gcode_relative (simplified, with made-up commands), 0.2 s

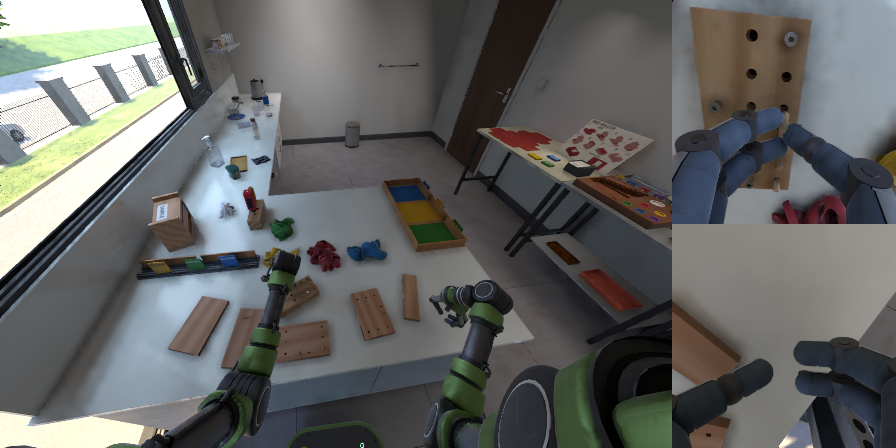R 434 -437 904, -3 -1 -100, -82 -58 3, 14, tips 0 -16 130, 12 15 130, -12 14 130. L 627 135 911, 4 0 -100, 88 47 3, 0, tips 0 8 145, 12 -9 147, -12 -4 145. Base. Head -6 43. Camera 116 -10 1710, 72 -7 -69, -10 -99 0

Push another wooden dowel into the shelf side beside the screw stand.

T1 G91 G1 X0.0 Y0.0 Z0.0 A0.0 B0.0 C0.0 S13.6
T2 G91 G1 X-11.2 Y0.6 Z6.5 A0.0 B0.2 C0.0 S0.0
